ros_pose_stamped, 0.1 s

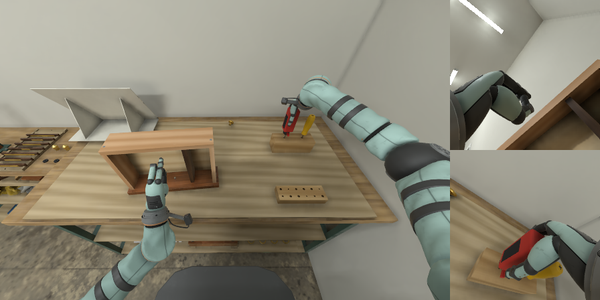R 680 -281 194, 5 6 -100, 96 -28 3, 66, tips 12 0 105, 18 78 105, 4 79 105. L 385 175 242, 99 9 8, 8 1 -100, 0, tips 17 -36 83, 14 -54 108, 4 -37 74. Base. Head 0 42. Camera 114 0 586, 69 0 -72, 0 -100 0
right_pose: {position: {x: 0.6799, y: -0.2808, z: 0.1940}, orientation: {x: -0.797, y: -0.602, z: -0.041, w: 0.010}}
right_gripper: {position: 0.0655}
right_thumb: {thumb_x: 0.0124, thumb_y: 0.0002, thumb_z: 0.1047}
right_index: {index_x: 0.0180, index_y: 0.0778, index_z: 0.1052}
right_middle: {middle_x: 0.0036, middle_y: 0.0789, middle_z: 0.1053}
left_pose: {position: {x: 0.3849, y: 0.1753, z: 0.2417}, orientation: {x: -0.501, y: 0.456, z: -0.495, w: 0.543}}
left_gripper: {position: 0.0000}
left_thumb: {thumb_x: 0.0166, thumb_y: -0.0355, thumb_z: 0.0827}
left_index: {index_x: 0.0138, index_y: -0.0536, index_z: 0.1078}
left_middle: {middle_x: 0.0039, middle_y: -0.0370, middle_z: 0.0736}
base: {forward: 0.0000, left: 0.0000, turn_left: 0.000}
head: {pan: -0.001, tilt: 0.732}

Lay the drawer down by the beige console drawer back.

right_pose: {position: {x: 0.6798, y: -0.2808, z: 0.1941}, orientation: {x: -0.797, y: -0.602, z: -0.041, w: 0.010}}
right_gripper: {position: 0.0657}
right_thumb: {thumb_x: 0.0120, thumb_y: 0.0004, thumb_z: 0.1048}
right_index: {index_x: 0.0181, index_y: 0.0776, index_z: 0.1051}
right_middle: {middle_x: 0.0036, middle_y: 0.0791, middle_z: 0.1053}
left_pose: {position: {x: 0.3848, y: 0.1751, z: 0.2418}, orientation: {x: -0.502, y: 0.457, z: -0.495, w: 0.543}}
left_gripper: {position: 0.0744}
left_thumb: {thumb_x: 0.0131, thumb_y: 0.0072, thumb_z: 0.1043}
left_index: {index_x: 0.0170, index_y: -0.0883, index_z: 0.1046}
left_middle: {middle_x: 0.0042, middle_y: -0.0830, middle_z: 0.1051}
base: {forward: 0.0002, left: -0.0001, turn_left: 0.000}
